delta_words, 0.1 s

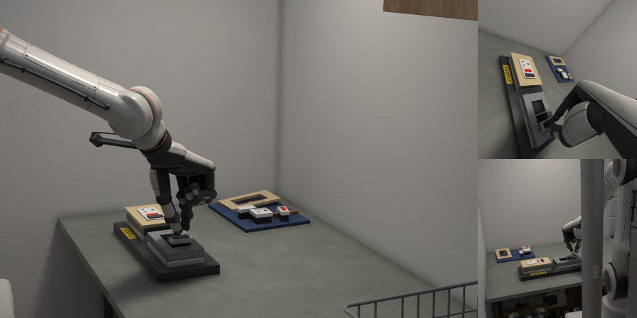R -114 520 1570, 12 99 -4, 49 -2 87, 0, tips 22 52 176, 23 81 177, 9 62 106, -14 57 94, -30 55 85. Camera 1485, 0 24 97, 100 -1 0

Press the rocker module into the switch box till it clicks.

R away 2 tipaway 1 cw 8 tipleft 2 open 2t500498501i500502500m500500500r500500501l500500500
